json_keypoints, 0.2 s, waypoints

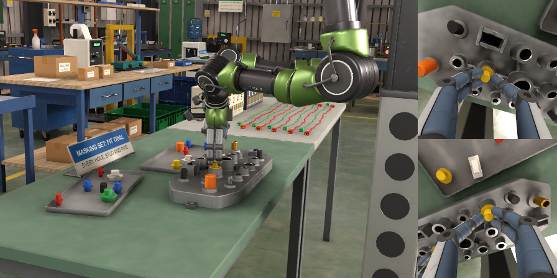R 417 -45 92, -3 -4 -100, -17 -98 5, 11, tips 0 -14 145, 12 15 147, -12 13 147. L 341 106 83, -4 3 -100, 34 -94 -4, 11, tips 0 13 145, 12 -15 147, -12 -15 146. Base. Camera -223 1313 430, 43 -88 -22, -90 -44 3
{"right": {"points": [419.6, -39.8, 211.8, 419.2, -29.7, 91.2, 414.0, -60.3, 92.7], "thumb": [0.0, -14.3, 145.2], "index": [11.5, 15.2, 146.7], "middle": [-11.5, 12.6, 146.7]}, "left": {"points": [345.7, 102.2, 202.4, 346.6, 91.3, 81.8, 335.8, 120.7, 83.2], "thumb": [0.0, 13.2, 145.3], "index": [11.5, -15.3, 146.5], "middle": [-11.5, -15.2, 146.3]}, "base": [0.0, 0.0, 0.000]}

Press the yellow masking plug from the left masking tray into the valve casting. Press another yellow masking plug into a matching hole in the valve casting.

{"right": {"points": [434.0, -49.9, 229.3, 435.4, -40.7, 108.6, 429.8, -71.7, 110.3], "thumb": [0.0, -13.3, 145.2], "index": [11.5, 14.2, 146.7], "middle": [-11.5, 13.4, 146.6]}, "left": {"points": [365.6, 120.0, 219.9, 366.7, 109.5, 99.3, 355.8, 139.1, 100.8], "thumb": [0.0, 14.0, 145.2], "index": [11.5, -15.7, 146.3], "middle": [-11.5, -14.2, 146.3]}, "base": [0.0, -0.1, 0.001]}
